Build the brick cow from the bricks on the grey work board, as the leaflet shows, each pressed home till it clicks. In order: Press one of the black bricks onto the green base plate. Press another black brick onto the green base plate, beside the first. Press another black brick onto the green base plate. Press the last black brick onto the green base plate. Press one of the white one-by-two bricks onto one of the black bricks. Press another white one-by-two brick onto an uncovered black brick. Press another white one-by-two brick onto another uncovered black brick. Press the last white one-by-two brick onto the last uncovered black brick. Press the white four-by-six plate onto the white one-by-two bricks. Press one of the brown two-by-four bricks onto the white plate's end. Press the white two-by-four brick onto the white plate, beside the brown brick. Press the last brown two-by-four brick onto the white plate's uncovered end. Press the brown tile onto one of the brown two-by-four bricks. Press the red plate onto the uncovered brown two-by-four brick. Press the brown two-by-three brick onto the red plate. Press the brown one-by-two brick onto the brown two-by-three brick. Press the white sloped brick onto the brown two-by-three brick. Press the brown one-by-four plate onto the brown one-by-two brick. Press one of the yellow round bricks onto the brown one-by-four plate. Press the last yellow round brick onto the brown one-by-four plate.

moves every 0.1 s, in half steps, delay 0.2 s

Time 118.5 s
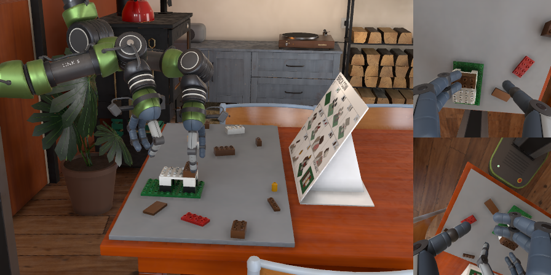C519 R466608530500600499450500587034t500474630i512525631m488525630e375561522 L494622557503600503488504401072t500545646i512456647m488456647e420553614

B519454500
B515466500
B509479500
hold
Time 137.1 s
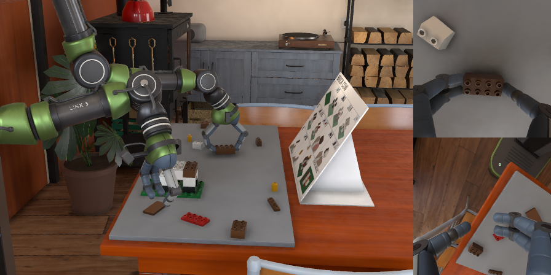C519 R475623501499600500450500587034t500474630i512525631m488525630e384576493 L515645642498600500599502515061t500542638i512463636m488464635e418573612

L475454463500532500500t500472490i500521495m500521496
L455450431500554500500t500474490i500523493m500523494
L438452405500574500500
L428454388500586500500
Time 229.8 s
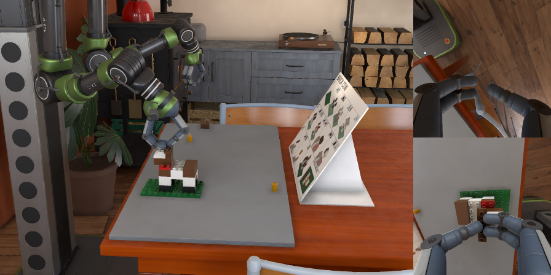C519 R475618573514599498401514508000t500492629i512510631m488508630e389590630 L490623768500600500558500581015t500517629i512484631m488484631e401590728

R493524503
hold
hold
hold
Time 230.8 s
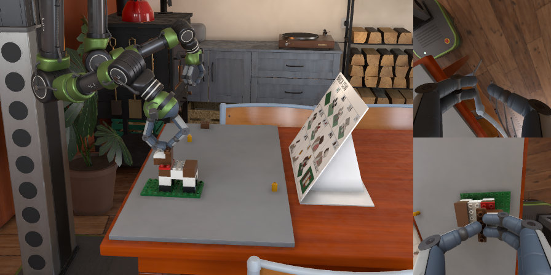C519 R475619573514599494401515508001t500491627i512510630m488508630e386589632 L490623768500600499558501581015t500517629i512484631m488484631e401591728

R498482501t500490502i500508500m500511501
R507468501500498500500t500493502m500509501
R542468500502494504500m500506501
R581480498502488508500t500498501
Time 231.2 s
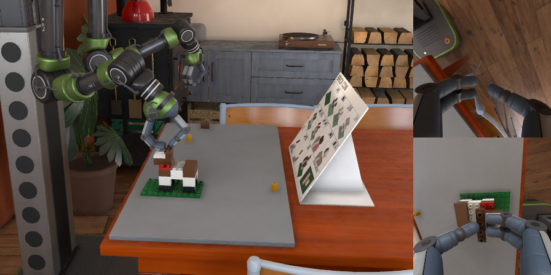C519 R475619573514599494401515509012t500485627i512515630m488514630e387589632 L490623768500600500558500581015t500517629i512484631m488484631e401591728

R619506498503484510500
R637530498503480512500
R645548501503480512500
R647556500503480512500
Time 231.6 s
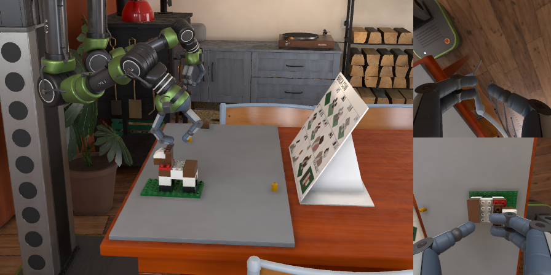C519 R484615573511599495401511504021t500480629i512519630m488519631e395591624 L490622768500600500558500581015t500517629i512484631m488484631e401591728

R647560500503480510500
R647562500503480510500
R647562500501480511500
R647562500501480511500
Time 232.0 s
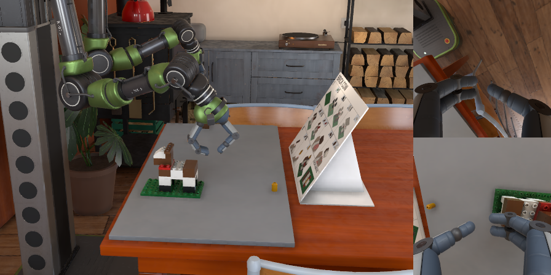C519 R507624572504600498400504493022t500480629i512519630m488519631e414589613 L490623768500600500558500581015t500517629i512484631m488484631e401591728

R642560500500480509500
R633558500500480509500
R605546500501484506500
R576532501500488504500
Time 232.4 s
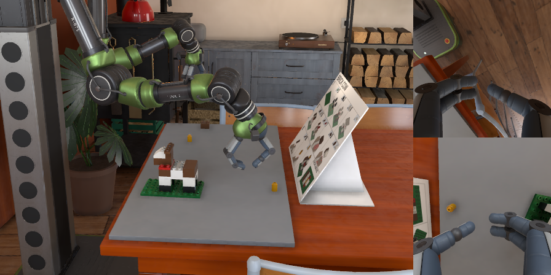C519 R531634572497600498402497482022t500480629i512519630m488519631e436582605 L490623768500600500558500581015t500517629i512484631m488484631e401591728

R540516500
R519506502
hold
hold
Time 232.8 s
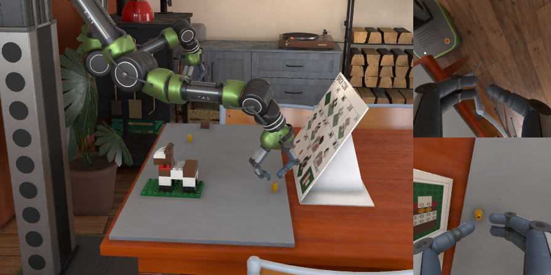C519 R545640572493600498403493475022t500480629i512519630m488519631e452572600 L490623768500600500558500581015t500517629i512484631m488484631e401590728

hold
hold
hold
R498512496
R499524494
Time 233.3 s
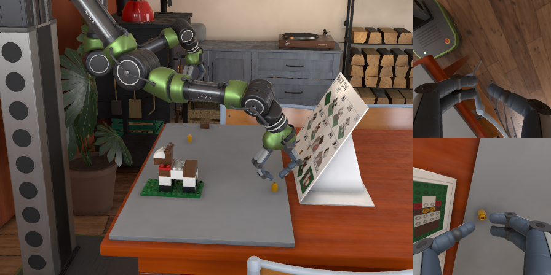C519 R546641573494600498404494474022t500480629i512519630m488519631e453571600 L490623768500600500558500581015t500517629i512484631m488484631e401590728

R499534494
R498534496
R497526499
R498516501
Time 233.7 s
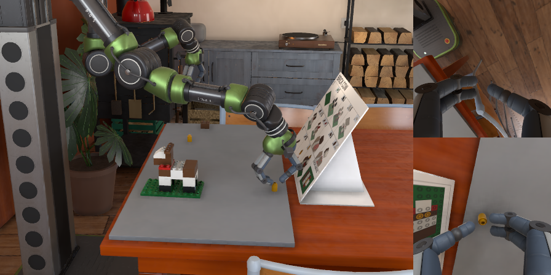C519 R546644572494600498404494474022t500480629i512519630m488519631e454571599 L490623768500600500558500581015t500517629i512484631m488484631e401591728

hold
hold
hold
hold
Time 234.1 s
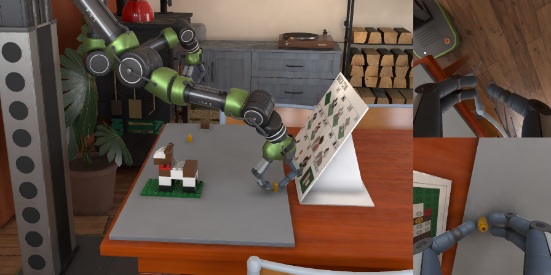C519 R546647572494600498404494474022t500480629i512519630m488519631e454570599 L490623768500600500558500581015t500517629i512484631m488484631e401590728

hold
hold
R498496501
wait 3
Rt500504500i500496500m500496500
Rt500505500i500495500m500495500
Rt500505500m500495500
Rt500505500i500495500m500495500
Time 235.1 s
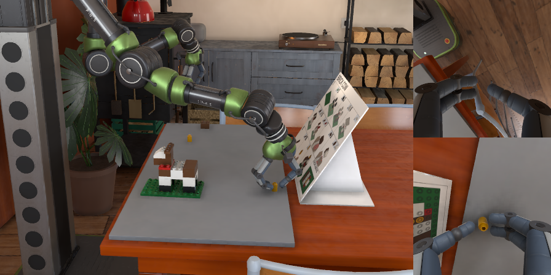C519 R546647572494600498404494474021t500481629i512518630m488519631e454570599 L490623768500600500558500581015t500517629i512484631m488484631e401591728

Rt500505500i500495500m500495500
Rt500505500i500495500m500495500
Rt500499500i500495500m500500499
Rt500501499i500500499m500499499
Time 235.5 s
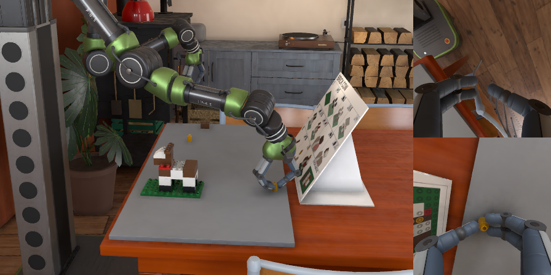C519 R546647572494600498404494474008t500487630i512512631m488513631e454570599 L490623768500600500558500581015t500517629i512484631m488484631e401590728

Rt500504497i500499498m500497498
Rt500506497
R496494502i500498499
R492478502t500504498
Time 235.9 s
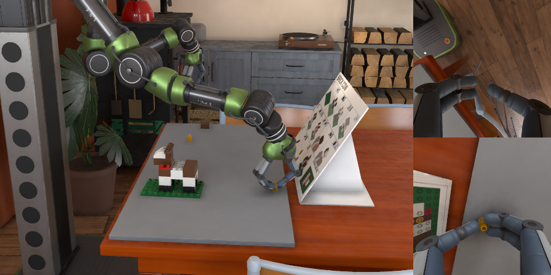C519 R546647572494600498404494474007t500487630i512511630m488512631e454570599 L490623768500600500558500581015t500517629i512484631m488484631e401591728

R479458502
R440440505m500496498
R397428508500502500500
R360424510i500497499
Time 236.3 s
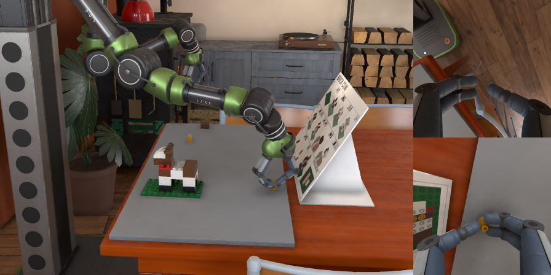C519 R546645572494600498404494474006t500489629i512511630m488512631e453571600 L490623768500600500558500581015t500517629i512484631m488484631e401590728

R341422511t500504498m500495498
R333422512501502502500
R331422513501502502500
R333422512
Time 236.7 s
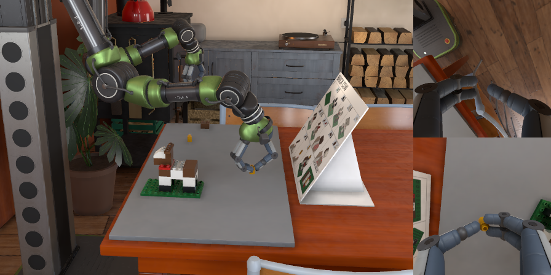C519 R528634573495600498403495475006t500489629i512511630m488512631e435582605 L490623768500600500558500581015t500517629i512484631m488484631e401591728

R333424512501504502500
R333428512
R339438512
R365458510
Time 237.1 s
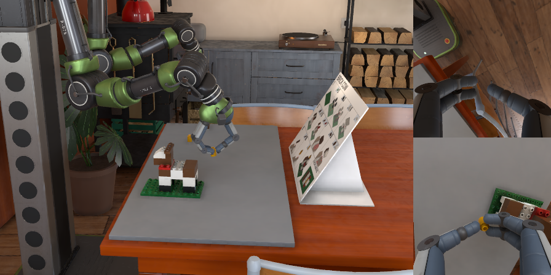C519 R502621575495600498403495476005t500489629i512511630m488512631e415589612 L490623768500600500558500581015t500517629i512484631m488484631e401591728

R397478508
R438492506
hold
R487500502
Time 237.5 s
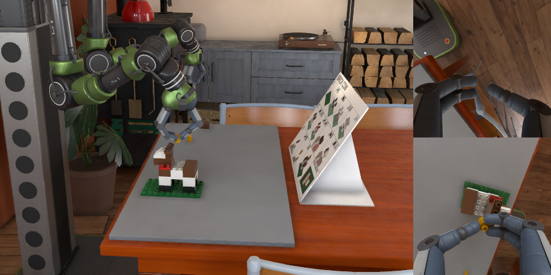C519 R480613576495600498403495477005t500489629i512511630m488512631e401591620 L490623768500600500558500581015t500517629i512484631m488484631e401591728

hold
hold
hold
hold
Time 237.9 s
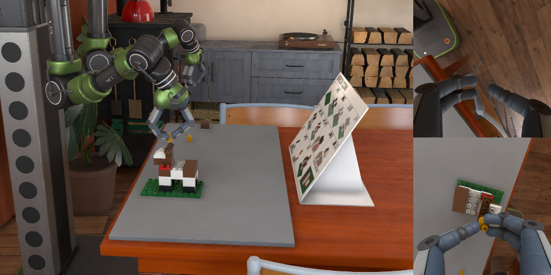C519 R476613577494600498403494477005t500489629i512511630m488512631e399591621 L490623768500600500558500581015t500517629i512484631m488484631e401591728

R500504500498502510500
R500508500497502517500
R501512502497500517500
R500514500
R498514501
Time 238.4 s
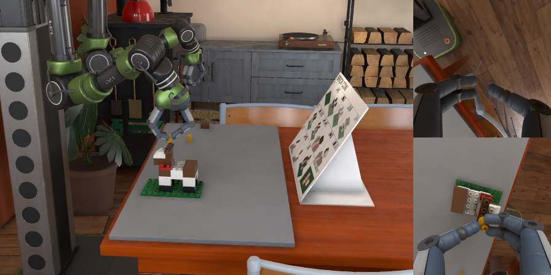C519 R476614577491600498403491478005t500489629i512511630m488512631e400591620 L490623768500600500558500581015t500517629i512484631m488484631e401591728

R498514501
R496514502
R496514502
R496516502
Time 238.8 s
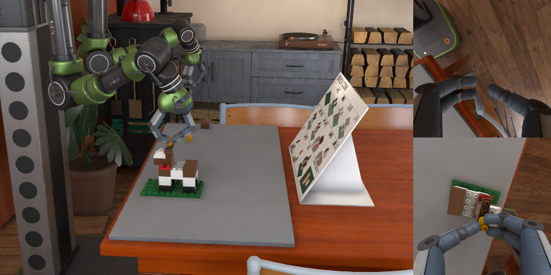C519 R476616577486599497404486477005t500489629i512511630m488512631e401591620 L490623768500600500558500581015t500517629i512484631m488484631e401591728

R496518502
Rt500502500i500496498m500494497
hold
hold
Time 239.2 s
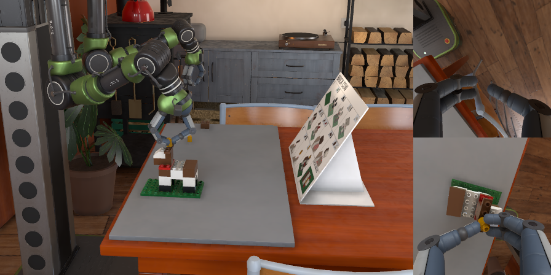C519 R476618577486599497404486477004t500490628i512511630m488512631e400591620 L490623768500600500558500581015t500517629i512484631m488484631e401591728

R496504500t500502500i500497499m500496498
R497500499t500501500i500499500m500499500
Rt500499500i500501500m500501500
R497498499t500498500i500502500m500502500
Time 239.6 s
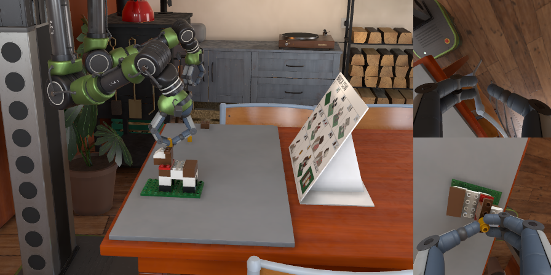C519 R476618577486599497404486477005t500489628i512511630m488512630e400591620 L490623768500600499558500581015t500517629i512484631m488484631e401591728

R497498499t500497500i500504500m500504500
R497494499t500496500i500505500m500505500
R498480501t500493501i500507501m500506500
R499464507500498500500i500505501m500504500
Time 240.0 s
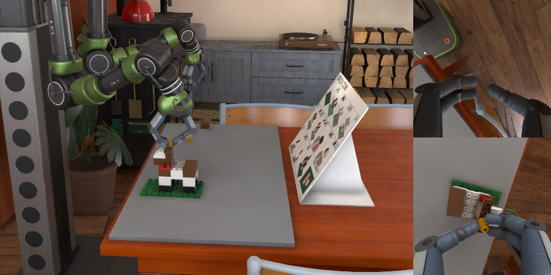C519 R476618577486599497404486477010t500487628i512513630m488515630e401591620 L490623768500600500558500581015t500517629i512484631m488484631e401591728

R503454534499488498500m500502500
R506456568501476497500
R510482607501464497500
R511512633501456497500
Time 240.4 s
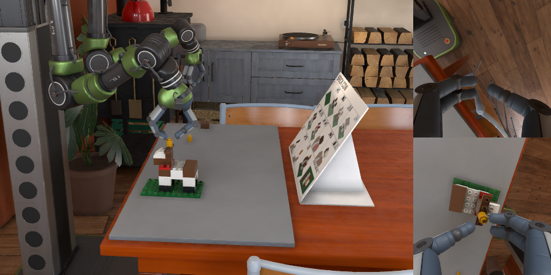C519 R476613579487599496404486475021t500480629i512519631m488519631e401591619 L490623768500600500558500581015t500517629i512484631m488484631e401591728

R514538647501452497500
R514550653503452496500
R514554653505450496500
R513554654505450496500
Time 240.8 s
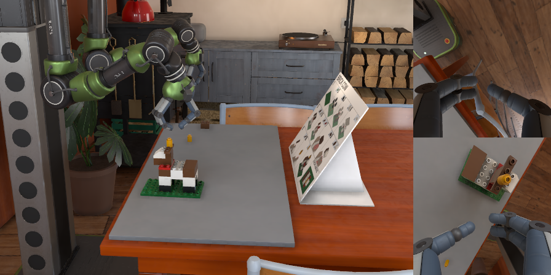C519 R479614599489599493413487453021t500480629i512519631m488519631e396591622 L490623768500600500558500581015t500517629i512484631m488484631e401591728

R513554654505450497500
R513556654505452497500
R514556653505452497500
R514554653505452497500
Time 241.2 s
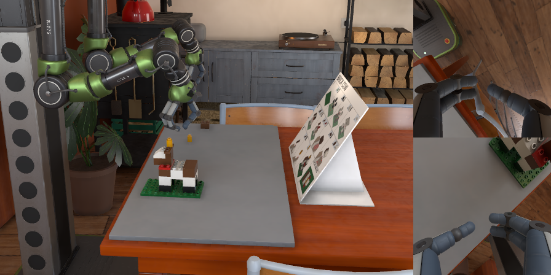C519 R481623623492599492428489431021t500480629i512519631m488519631e391591622 L490623768500600500558500581015t500517629i512484631m488484631e401591728

R515554655505450497500
R514554653505450497500
R513554651505452497500
R512550643505456497500
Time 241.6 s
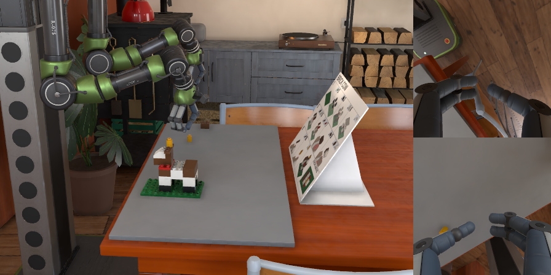C519 R484631647495600492449490415022t500480629i512519631m488519631e394591620 L490623768500600500558500581015t500517629i512484631m488484631e401591728

R509540615505464497500
R508528585505474497500
R504516549504484498500
hold
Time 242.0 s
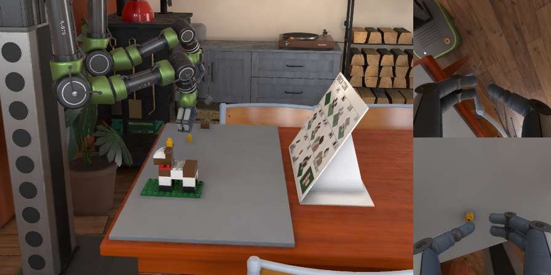C519 R486639669498600493470492405022t500480629i512519631m488519631e402591622 L490623768500600500558500581015t500517629i512484631m488484631e401591728

hold
hold
hold
hold
hold
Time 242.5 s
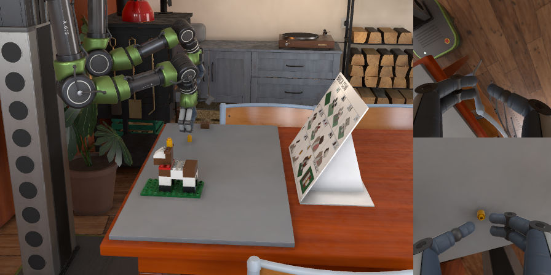C519 R486640673498600494475493403022t500480629i512519631m488519631e405591623 L490623768500600499558501581015t500517629i512484631m488484631e401591728

R499500498
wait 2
R500514500
R502528499
R500538500
R500536500
R500526500
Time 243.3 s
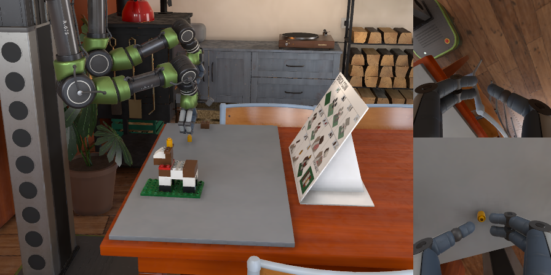C519 R487642673498600494475494404022t500480629i512519631m488519631e405591623 L490623768500600499558501581015t500517629i512484631m488484631e401591728

R497516499
hold
R497504499
hold
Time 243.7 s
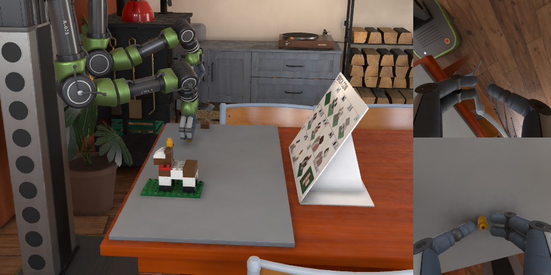C519 R487647673498600494475493404022t500480629i512519631m488519631e405591624 L490623768500600499558501581015t500517629i512484631m488484631e401591728

hold
hold
hold
R500498500t500504501i500495500m500495500
R500496500
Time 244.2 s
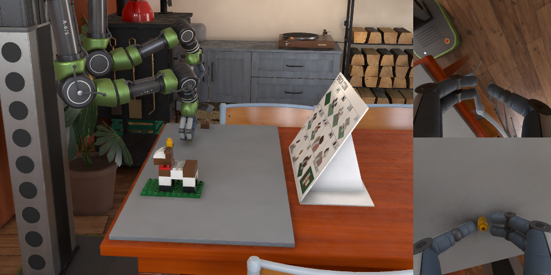C519 R487648673498600494475494404022t500480629i512519631m488519631e405591623 L490623768500600499558501581015t500517629i512484631m488484631e401591728

Rt500505500i500495500m500495500
Rt500505500i500495500m500495500
Rt500505500i500495500m500495500
Rt500505500i500495500m500495500
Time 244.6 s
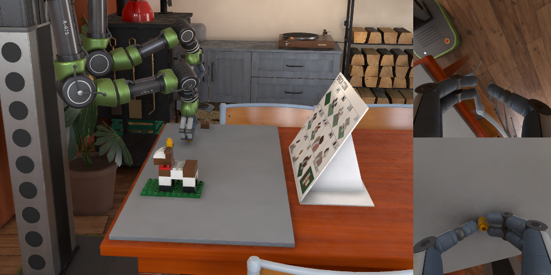C519 R487647673498600494475494403012t500485630i512514631m488514631e405591624 L490623768500600499558501581015t500517629i512484631m488484631e401591728

Rt500500499i500495500m500500499
Rt500502498i500499499m500499499
Rt500504497i500498498m500497498
Rt500506497
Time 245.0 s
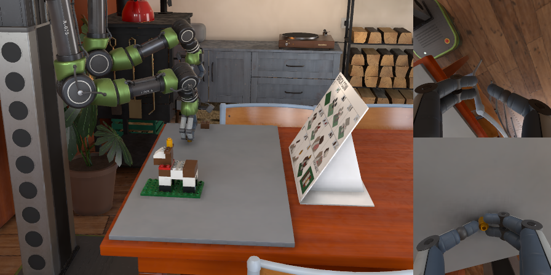C519 R487647673498600494475494404007t500487630i512510632m488512631e405591624 L490623768500600499558501581015t500517629i512484631m488484631e401591728

Rt500504498
R497496499
R497482493500502500500
R496464482500506500500
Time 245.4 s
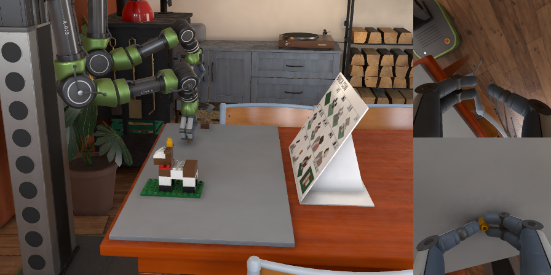C519 R487647673498600494475494404006t500488629i512511631m488512631e405591624 L490623768500600499558501581015t500517629i512484631m488484631e401591728

R493448448500516500500i500497498
R489440408500526500500m500496498
R484438375500536500500t500504498
R481438356500542500500
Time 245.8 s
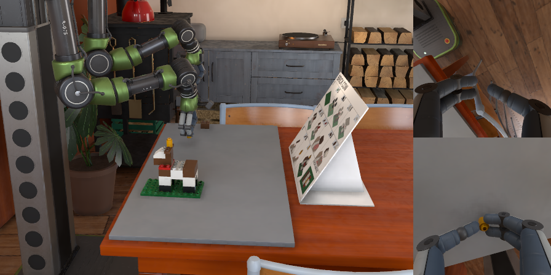C519 R487642669498600494470494405006t500488629i512511630m488512631e403591623 L490623768500600499558501581015t500517629i512484631m488484631e401591728

R480438350500544500500t500505498
R480440345498544501500i500496498
R480440345498544501500m500495498
R480440345498544501500
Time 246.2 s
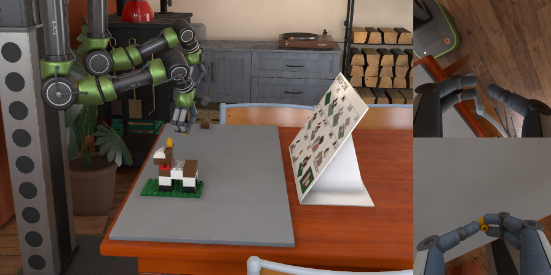C519 R484632647497600496450495414005t500488629i512511630m488512630e394591620 L490623768500600499558501581015t500517629i512484631m488484631e401591728

R478440346498544501500
R478440346498544501500
R478440346498544501500
R479440343496544502500
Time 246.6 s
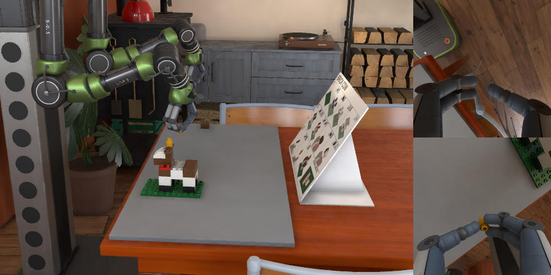C519 R481623623496600497431495428005t500488629i512511630m488512631e389590622 L490623768500600499558501581015t500517629i512484631m488484631e401591728

R479440343496544502500
R479442343496544502500
R480452345498544501500
R481468351498540501500
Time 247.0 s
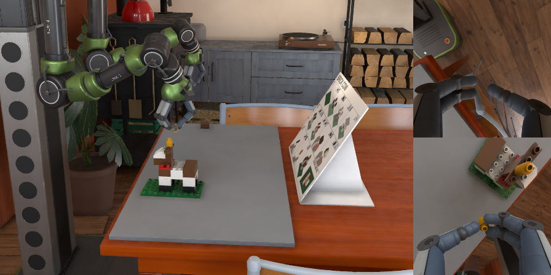C519 R478614599495600498416494446005t500488629i512511630m488512631e393591624 L490623768500600499558501581015t500517629i512484631m488484631e401591728

R483488379498534501500
R487502413498524501500
R491508449
R495506476
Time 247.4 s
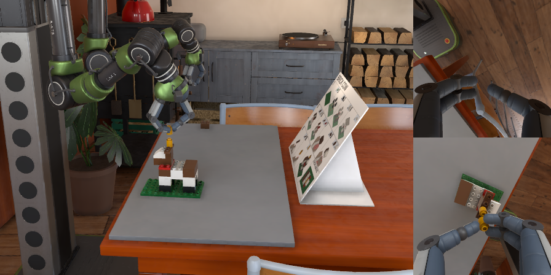C519 R476609577494600499406494465005t500488629i512511630m488512631e401591619 L490623768500600500558500581015t500517629i512484631m488484631e401591728

R498502492497502499500
R499500498497502499500
hold
hold
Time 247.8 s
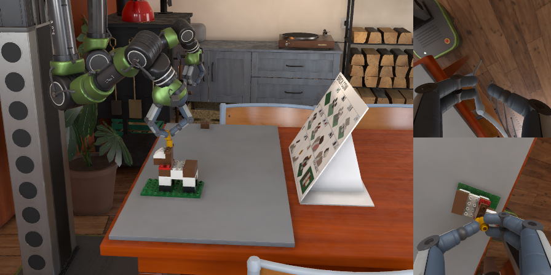C519 R475610572494600499405494469005t500488629i512511630m488512631e403591618 L490623768500600500558500581015t500517629i512484631m488484631e401591728

hold
R501504502499500507500
R501510502497500512500
R503518501
R501524502497500508500
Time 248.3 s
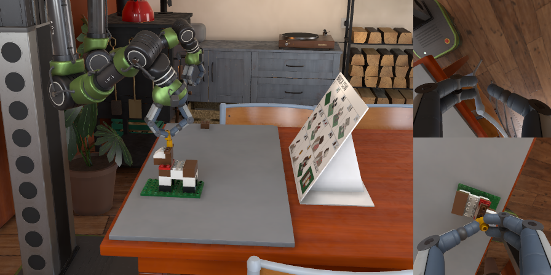C519 R475610572494600498405493470005t500488629i512511630m488512631e402591618 L490623768500600500558500581015t500517629i512484631m488484631e401591728

R498526501
R496524502
R498520501
R499516503
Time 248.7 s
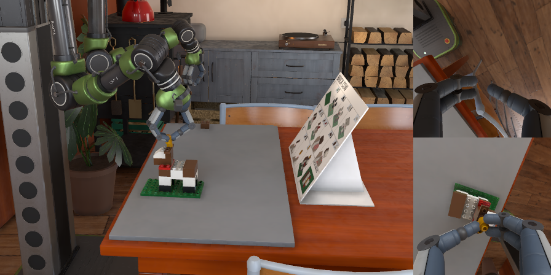C519 R475614572488599497405487470005t500488629i512511630m488512631e403591618 L490623768500600500558500581015t500517629i512484631m488484631e401591728

R499516503
R496514502
R496516502
R495518503
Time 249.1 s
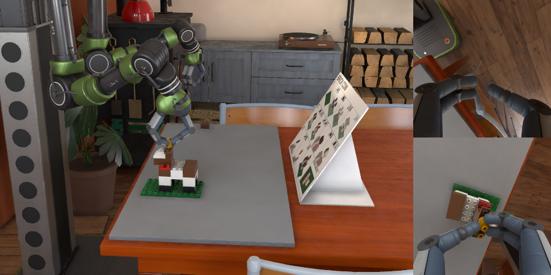C519 R476616572488599496405487470005t500489629i512511630m488512631e402591619 L490623768500600500558500581015t500517629i512484631m488484631e401590728

hold
hold
Rt500502500i500496499m500494497
hold
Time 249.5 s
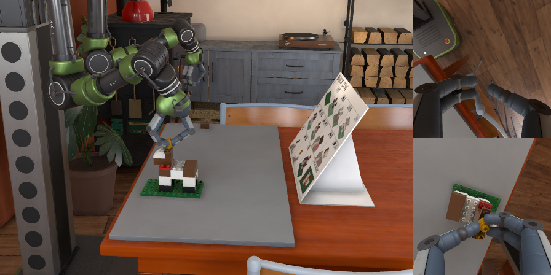C519 R476617572488599496405488470004t500490628i512511630m488512630e402591619 L490623768500600499558500581015t500517629i512484631m488484631e401590728

hold
R496504502500500500500
R499492498
R500488500494500501500
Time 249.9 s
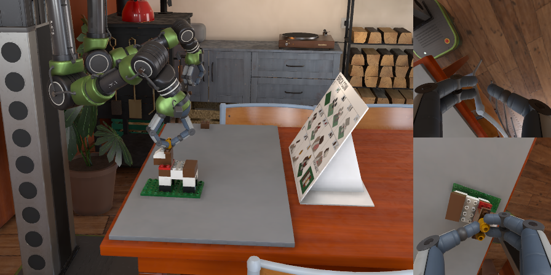C519 R475618573488599496405488470005t500489628i512511630m488511630e402591619 L490623768500600500558500581015t500517629i512484631m488484631e401591728

R499486503490500503500
R498490505490498503500
R497496504
R498502501496500502500
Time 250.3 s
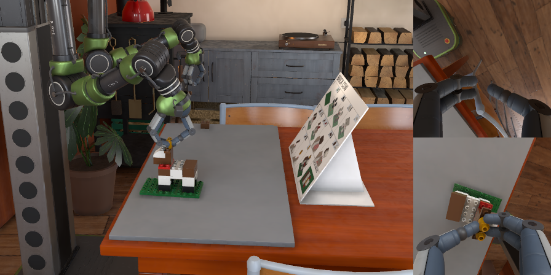C519 R476617572488599494405486470005t500488629i512511630m488511631e402591619 L490623768500600500558500581015t500517629i512484631m488484631e401591728

R498506501
R498512501
R498514501
R498514501
